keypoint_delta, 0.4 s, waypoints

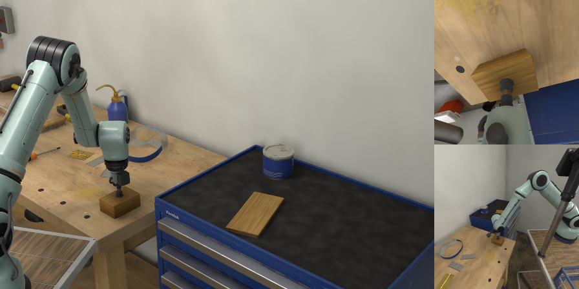R -296 871 1484, 0 100 0, 75 1 66, 40. Camera 1795, 0 43 90, 100 1 0

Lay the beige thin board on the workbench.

R528441487504503526504493526
